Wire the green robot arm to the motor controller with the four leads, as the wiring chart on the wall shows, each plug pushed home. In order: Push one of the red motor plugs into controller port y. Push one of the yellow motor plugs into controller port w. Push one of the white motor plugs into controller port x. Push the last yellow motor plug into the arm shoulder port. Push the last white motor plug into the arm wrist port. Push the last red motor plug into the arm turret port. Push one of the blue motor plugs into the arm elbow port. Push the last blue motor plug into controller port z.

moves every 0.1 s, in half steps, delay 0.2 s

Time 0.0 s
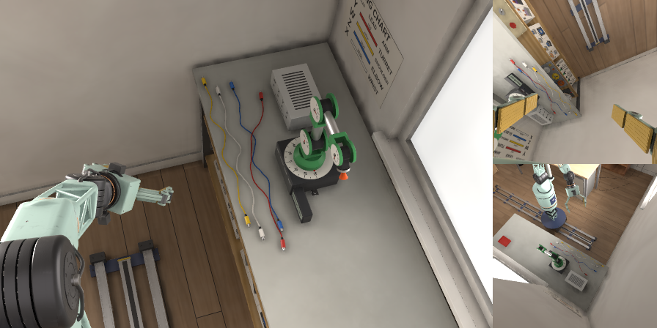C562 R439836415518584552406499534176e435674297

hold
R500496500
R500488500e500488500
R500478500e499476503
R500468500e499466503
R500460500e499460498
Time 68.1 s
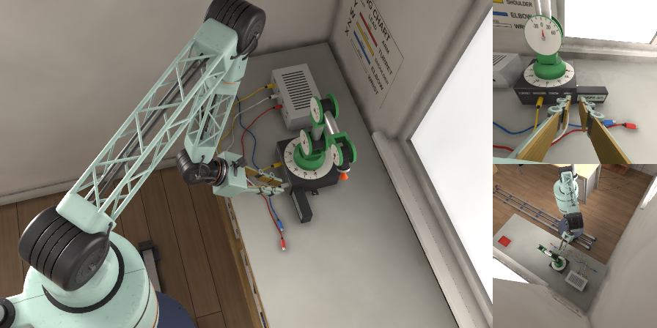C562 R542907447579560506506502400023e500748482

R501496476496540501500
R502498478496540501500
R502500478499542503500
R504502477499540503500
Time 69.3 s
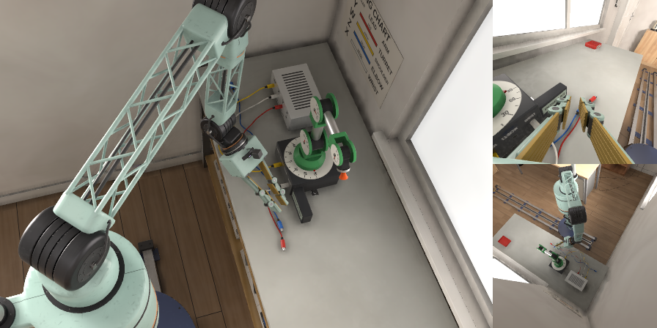C562 R544907432555563445429501430023e499736480

R508502476501536502500
R507502474501536502500
R508504476501536502500
R508504476501538502500
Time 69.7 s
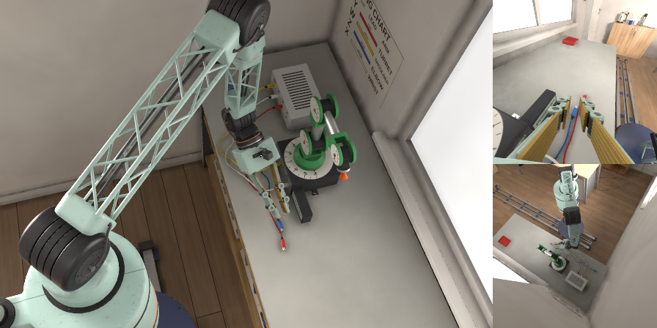C562 R545907426537563432412501453023e507736474

R508506471501536502500
R508512471501534502500
R506516472500530500500
R505520474500522500500
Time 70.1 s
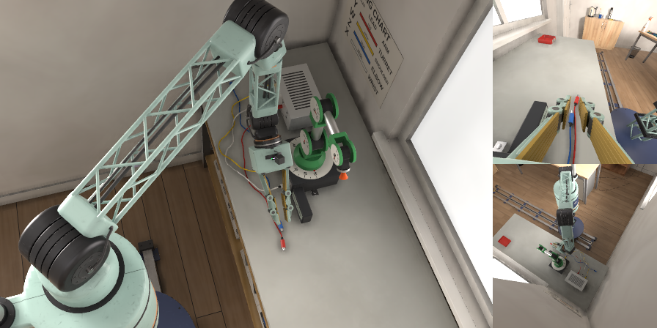C562 R547909420517564425402500479023e518739466

R504522481500512500500
R503520486500506500500
R502512493
R499504498
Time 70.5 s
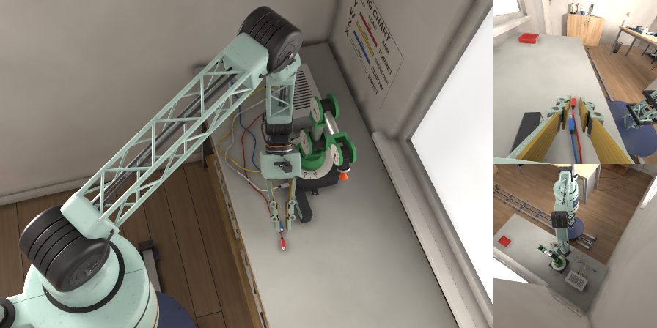C562 R548913416507564423400500490023e524744462

hold
R500500500
hold
hold
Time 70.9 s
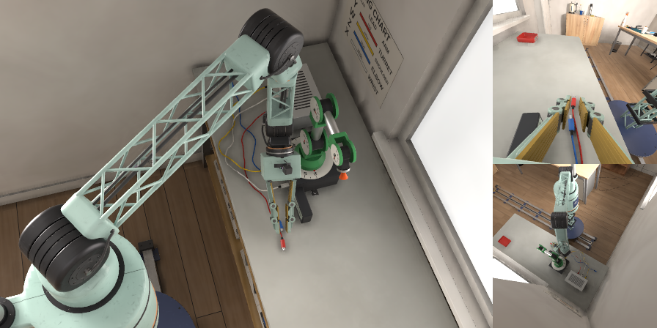C562 R548914416508564423400500490023e524744462

hold
R503510490
R503520480500498500500
R504526477
R504524481
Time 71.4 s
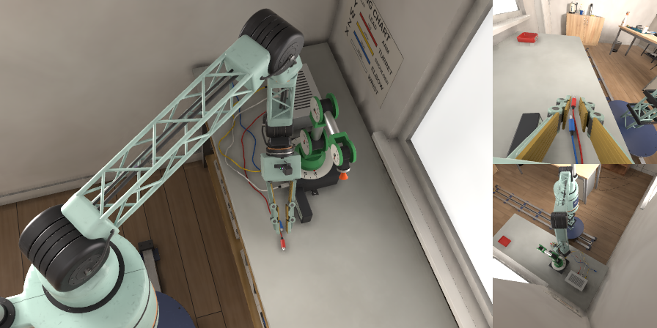C562 R548915414508564423400500490023e526746462

R503522486
R502520489
R500516494
R500510496
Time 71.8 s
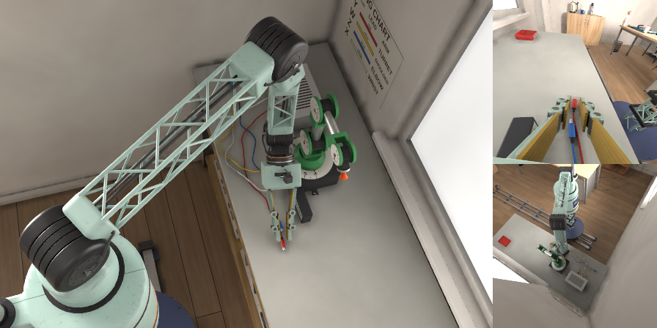C562 R549920410508564423401500490023e528751461

R499506498
R500502500
hold
R500500500500500500477
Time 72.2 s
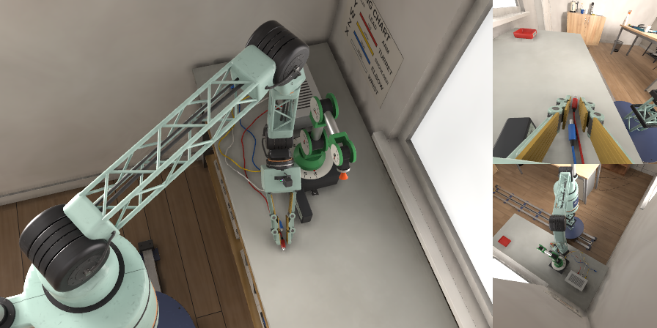C562 R549923409508564423401500490023e528752461

hold
hold
hold
hold
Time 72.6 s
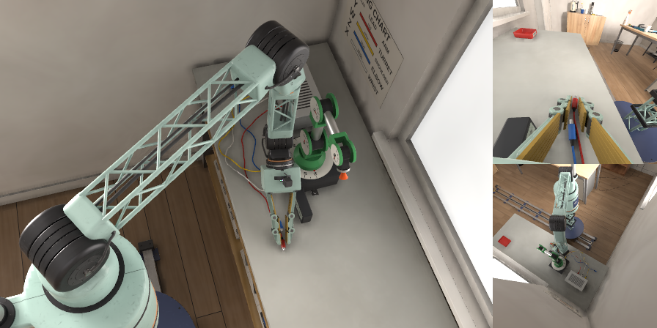C562 R549923409508564423401500490013e528752461

hold
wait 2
R495482510500498500500
R493460522501496502500
R488444537500488500500
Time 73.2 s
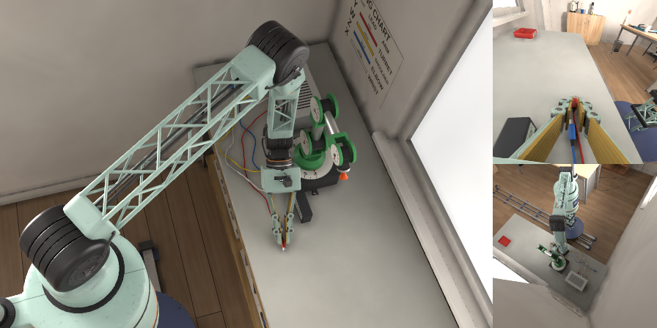C562 R549921410509564423401500489013e527751461

R484440543500480500500
R482452548498472501500
R483468545498466501500
R485484544497464499500
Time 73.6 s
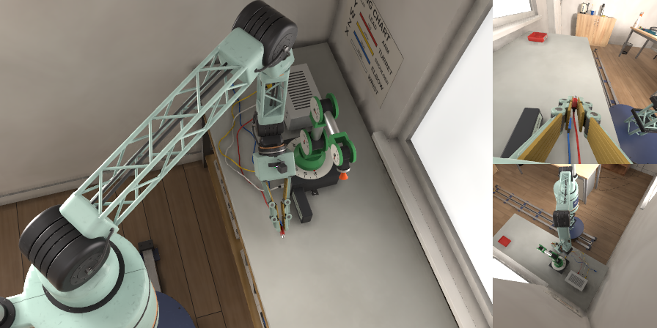C562 R545909419520565427403500474013e517738467

R483490545497464499500
R483496545500464500500
R483500545500464500500
R483500545500464500500
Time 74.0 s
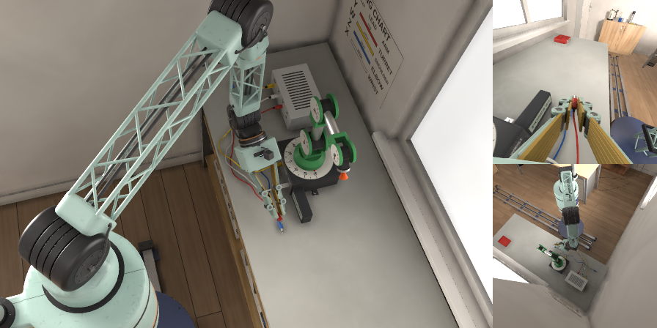C562 R542907429539564434414500448013e503735477

R483500545500464500500
R483500545502466499500
R483500545502466499500
R484500543500464500500
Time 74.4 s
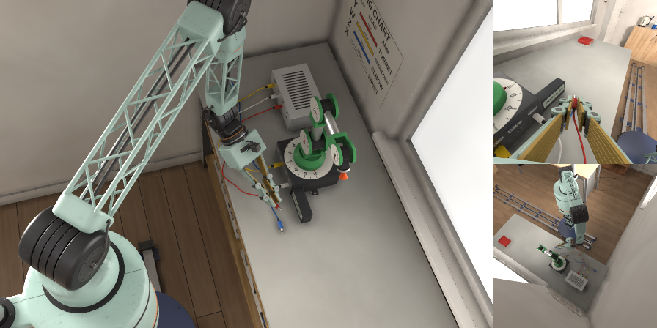C562 R538907439556564447431500427013e491735484

R484500543500464500500
R485500544502464499500
R485498544500464500500
R485500544501462502500
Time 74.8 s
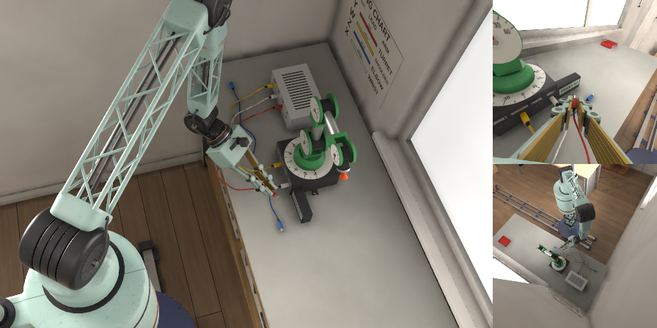C562 R535907449568564464454500411013e482735489

R484500543502464499500
R486500542502464499500
R485500544500462500500
R487500544500464500500
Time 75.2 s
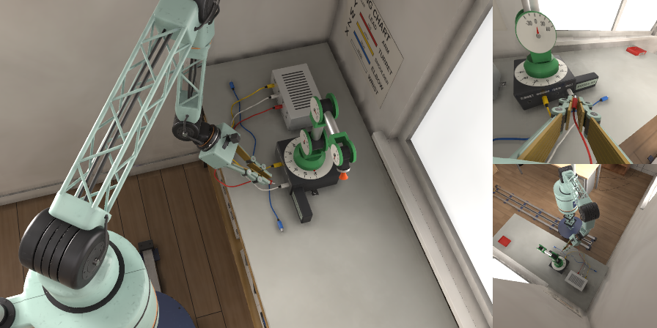C562 R531907459575564484480499402013e476736492

R487500544503464501500
R486502546503462501500
R486502546502464499500
R485508551502468499500
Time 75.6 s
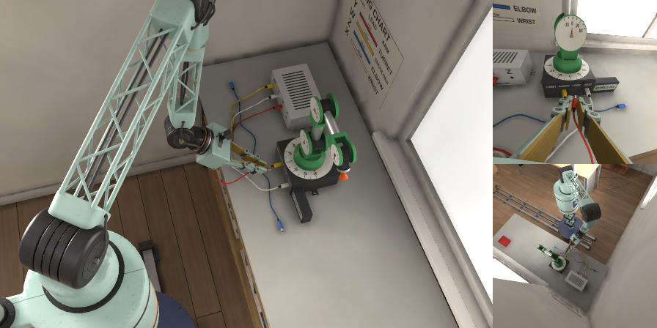C562 R528907469576565505507499400013e475738493

R490516551502474499500
R504530537503482501500
R518540523503490501500
R524530512503494501500
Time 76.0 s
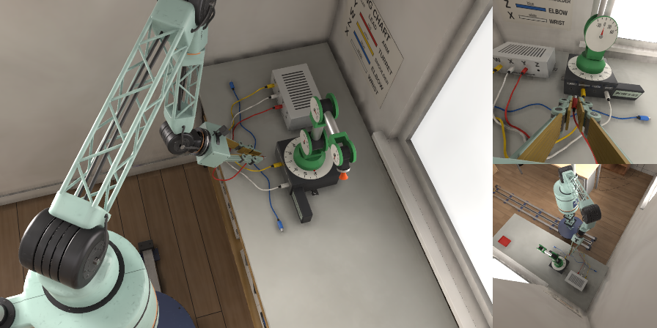C562 R526910479574564519525499403013e476743494

R524512506
R516500502
R509500501
hold
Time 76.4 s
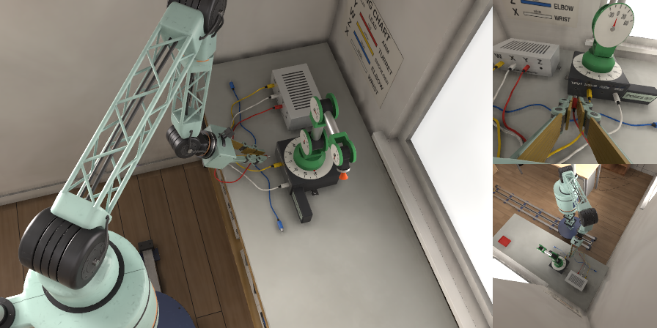C562 R530915481573564522528500404013e481746492

hold
hold
R508500503
R516498507499498498500
R520498507
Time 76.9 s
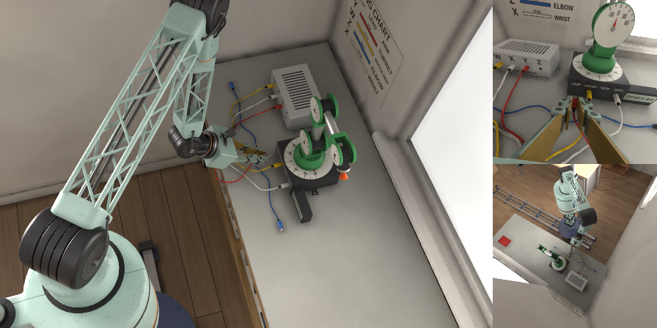C562 R531914481573564522528500404013e482746492

R519498505
R517500504
R512500504
R512500504
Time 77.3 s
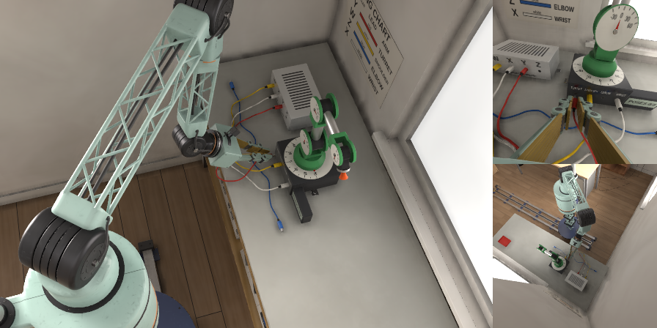C562 R535914483574564522529500404013e486746490

R512500504
R514500503
R517500504
R517500504
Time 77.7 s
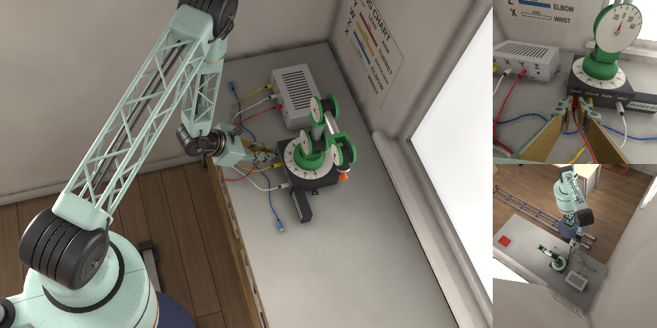C562 R537914484574564522529500404013e488745489

R517500506
hold
hold
R507500502
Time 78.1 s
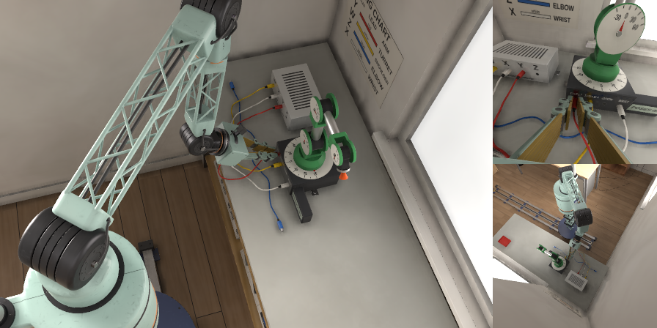C562 R539914484573565522529500404013e489744488

R502500499
R499500498
R497500499
hold
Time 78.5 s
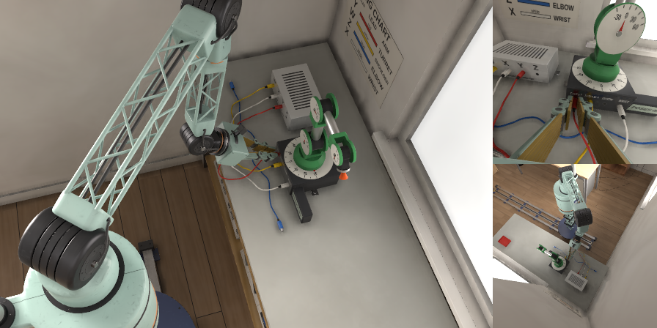C562 R539914484573564522529500404013e489745488

hold
R499498498500500500515
R499498498500500500510
hold
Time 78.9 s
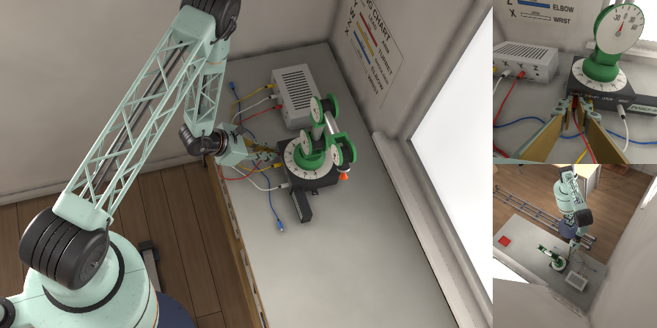C562 R539914484574564522529500404013e489745488

hold
hold
hold
hold
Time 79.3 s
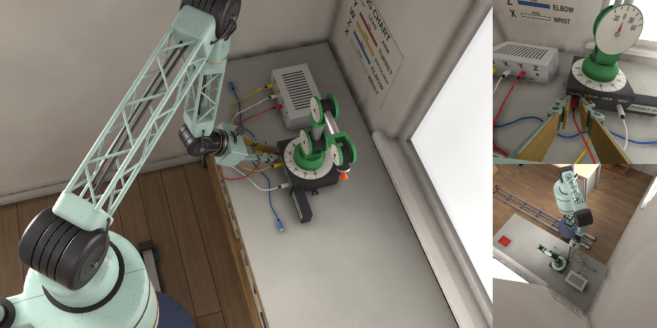C562 R539914484574564522529500404023e488745488

hold
R487486494500502500500
R473470487500504500500
R473464474500514500500
R483472462497526499500
R493482460497534499500
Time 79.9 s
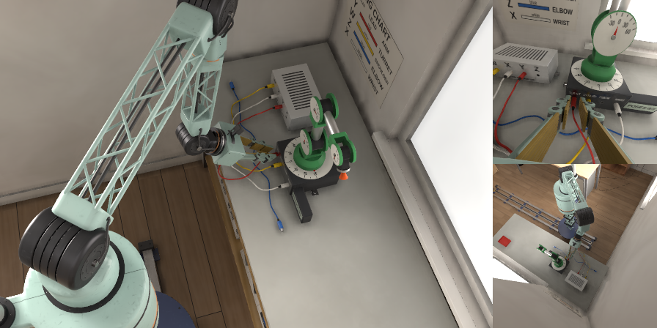C562 R535910482574564521527500404023e483740490

R498490462497538499500
R503498464497538497500
R505500464497538497500
R506500466497540499500
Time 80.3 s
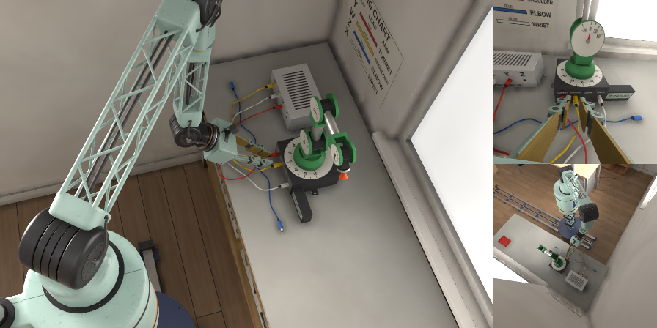C562 R534906473577564502503500400023e477736492

R508502465497540499500
R509502467497538499500
R510502466497538499500
R510502466497538499500
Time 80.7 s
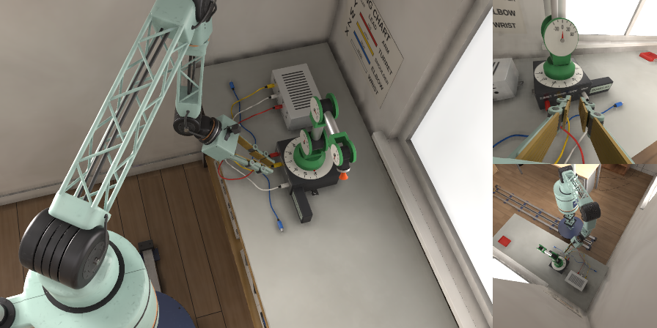C562 R535906465576562481475500403023e476736492

R508502465497538499500
R508502465497538499500
R510502466500538500500
R512502465500536500500
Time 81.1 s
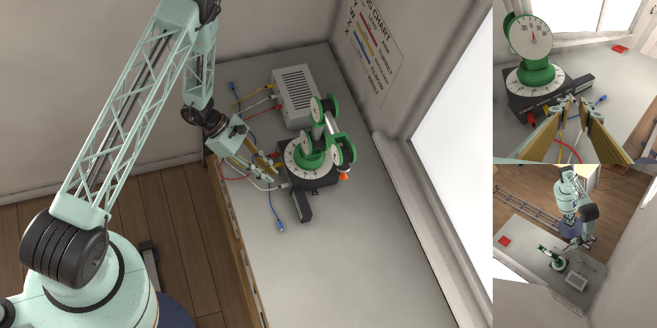C562 R537906458568561459449499414023e480737490

R512502463497536499500
R510502464497536499500
R510502466499536498500
R512502463499536498500
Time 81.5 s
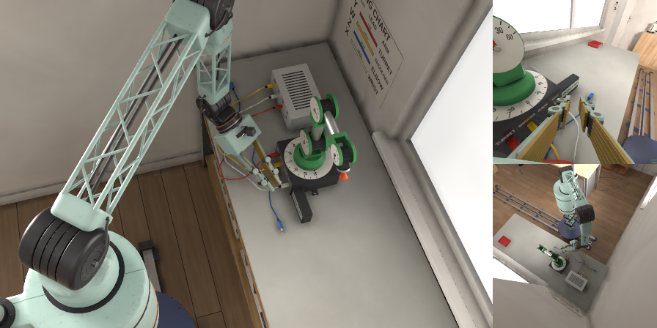C562 R539907450554561442428499431023e488739487

R512504463498536501500
R512508463498536501500
R511510461499532498500
R511518461499526498500
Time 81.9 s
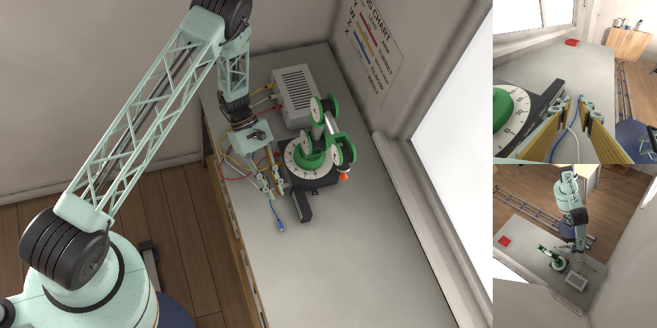C562 R542908441534560428410499457023e499742481

R510524464500520500500
R507526474500510500500
R505520485
R500512496500500500500
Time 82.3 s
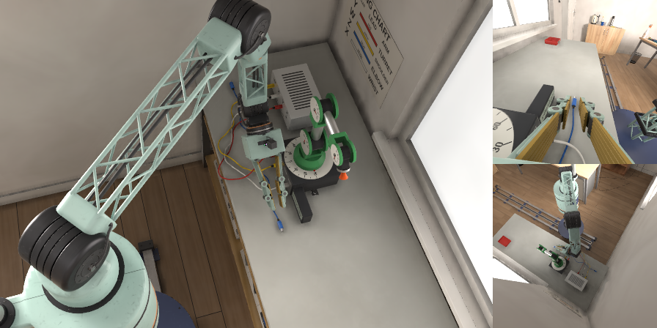C562 R544912434523559423404500471023e508747477

R500506500
R500502500
hold
hold
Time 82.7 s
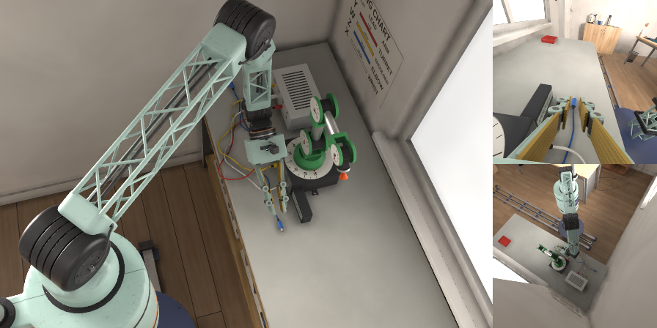C562 R544914433523559423404499471023e509749477

R503508490504500500500
R507516478509500501500
R508520476510500503500
R506522483
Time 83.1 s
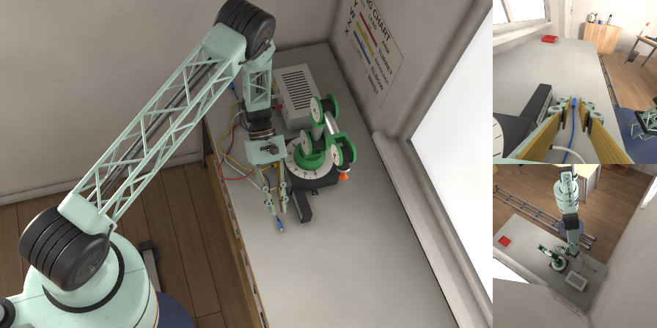C562 R544916431523561424404500471023e511748475

R504522488503500501500
R503520490
R502516493
R503512497
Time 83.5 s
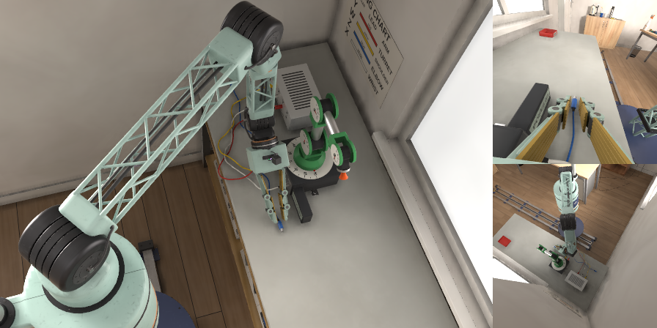C562 R546920427522564426404500471023e514751473

R501506497
hold
R500500500502500499477
hold
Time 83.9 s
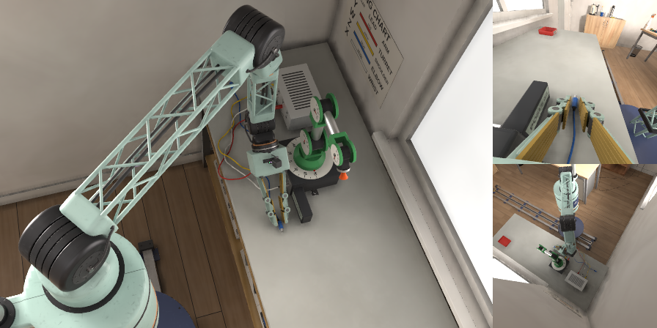C562 R546923426522564426404500471023e515752473

hold
hold
hold
hold
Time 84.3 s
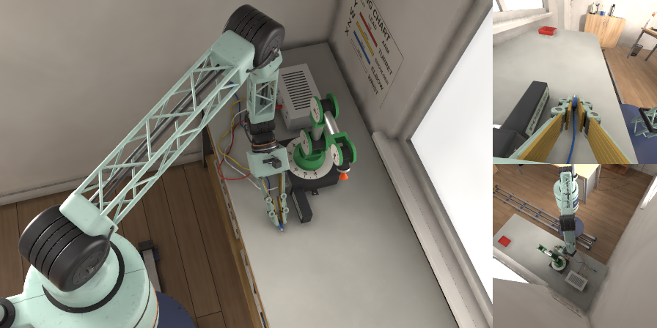C562 R546923427522564427404500471013e515752473

R498480505
R495460510500496500500
R491450516501484502500
R489454517498474501500
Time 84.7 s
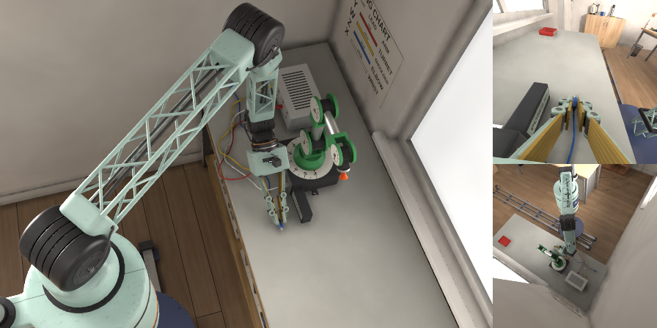C562 R546918428523565427405501470013e513747473

R490462519497468499500
R490472519497464499500
R489480521497464499500
R486484525497464499500
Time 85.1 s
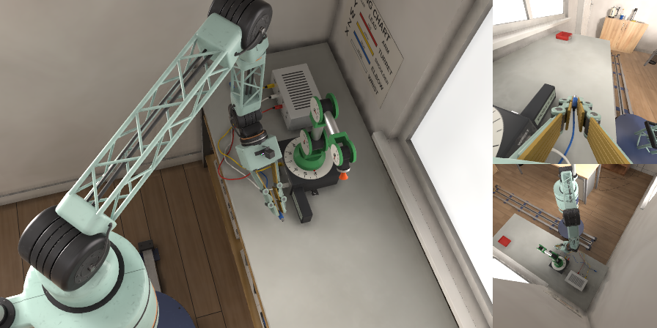C562 R543909432542565436416500445013e504738477

R487488527498464501500
R487492527500464500500
R487496527500464500500
R485498527500462500500
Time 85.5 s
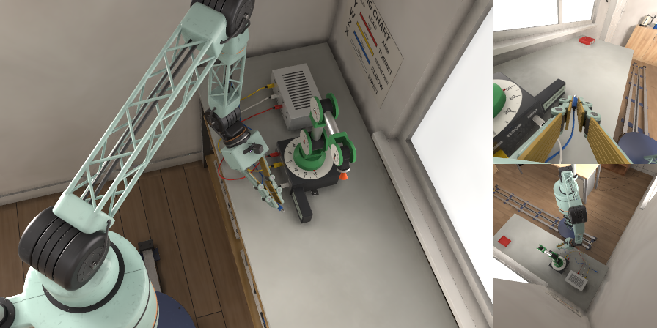C562 R541907437556564448432499426013e494735482

R487500527500462500500
R487500527502462499500
R487500527502464499500
R487500527500464500500
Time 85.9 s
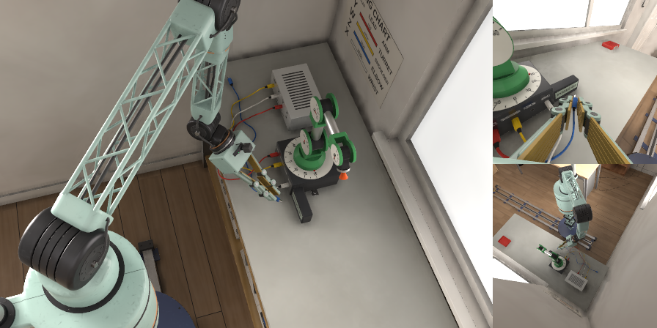C562 R538907443569564466456499410013e487735486

R487500527500462500500
R489500526500462500500
R489500526502462499500
R489502526502462499500
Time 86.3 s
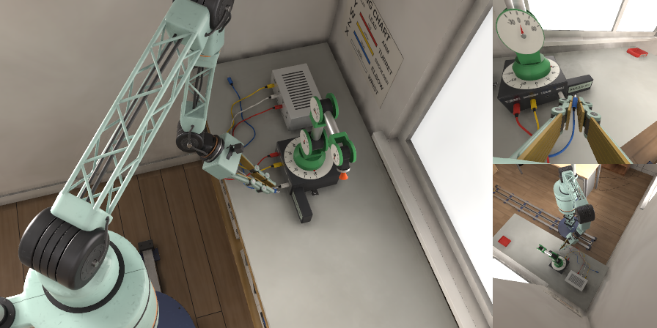C562 R535907450575565486483499401013e485738488

R489504526502462499500
R491506527502464499500
R492512529502466499500
R496518527502470499500
